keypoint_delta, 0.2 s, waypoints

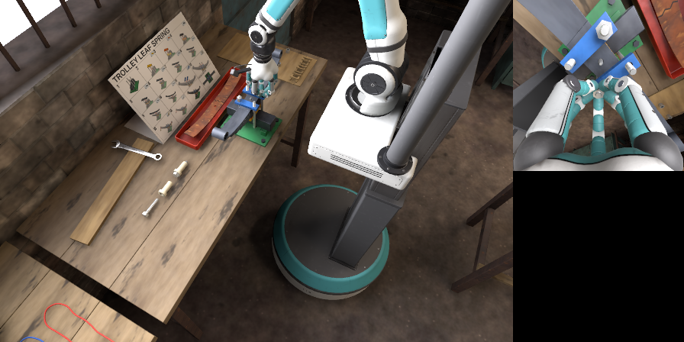R 17 902 904, 0 100 0, 54 0 84, 13, tips 0 -14 145, 13 -5 145, 8 11 145, -9 12 145, -14 -5 145. Base. Camera 1923, 0 85 53, 100 0 0

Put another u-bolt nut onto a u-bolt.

R501500500501500518500499483t499509495i490504494m493492493r505489494l514505491 B500500500
